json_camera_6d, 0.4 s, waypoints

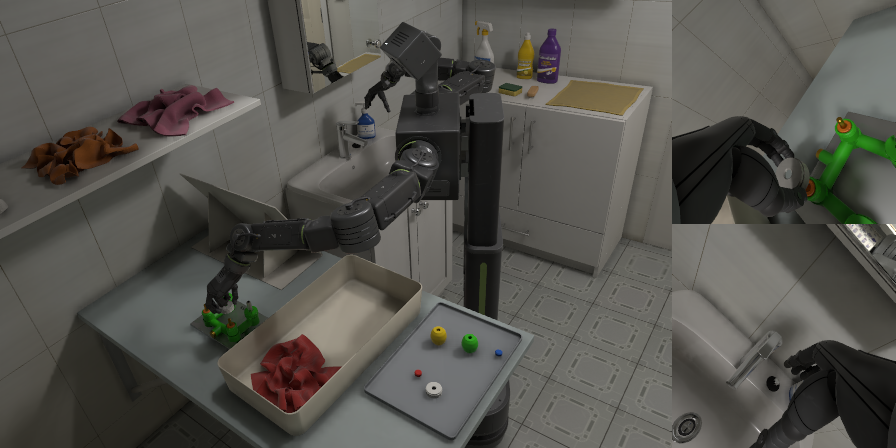R 160 -447 2136, 11 83 55, -80 -25 54, 81, tips 13 -10 103, 18 89 104, 3 90 105, -11 90 102, -24 88 86. L -282 207 1413, 11 82 56, 87 -35 35, 31, tips 14 -17 104, 20 -60 105, 5 -61 105, -9 -36 47, -18 -35 43. Base. Camera 1038, -11 -82 -55
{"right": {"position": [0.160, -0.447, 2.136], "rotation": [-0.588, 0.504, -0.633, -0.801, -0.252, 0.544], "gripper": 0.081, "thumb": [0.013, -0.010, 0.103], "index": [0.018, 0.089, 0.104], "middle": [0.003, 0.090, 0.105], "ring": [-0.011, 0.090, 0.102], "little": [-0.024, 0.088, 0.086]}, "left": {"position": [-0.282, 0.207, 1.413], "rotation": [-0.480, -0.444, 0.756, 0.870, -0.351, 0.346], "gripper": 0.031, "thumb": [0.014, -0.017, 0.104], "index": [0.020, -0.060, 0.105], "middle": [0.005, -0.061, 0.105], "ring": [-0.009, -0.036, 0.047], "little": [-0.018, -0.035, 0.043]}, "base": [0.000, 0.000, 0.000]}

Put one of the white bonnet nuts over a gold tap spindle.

{"right": {"position": [0.160, -0.448, 2.135], "rotation": [-0.588, 0.504, -0.633, -0.801, -0.253, 0.543], "gripper": 0.081, "thumb": [0.013, -0.010, 0.103], "index": [0.018, 0.089, 0.104], "middle": [0.003, 0.090, 0.105], "ring": [-0.011, 0.090, 0.102], "little": [-0.024, 0.088, 0.086]}, "left": {"position": [-0.281, 0.212, 1.413], "rotation": [-0.152, -0.543, 0.826, 0.982, -0.180, 0.063], "gripper": 0.016, "thumb": [0.014, -0.028, 0.102], "index": [0.019, -0.053, 0.104], "middle": [0.005, -0.056, 0.103], "ring": [-0.009, -0.035, 0.047], "little": [-0.018, -0.035, 0.043]}, "base": [0.000, 0.000, 0.000]}
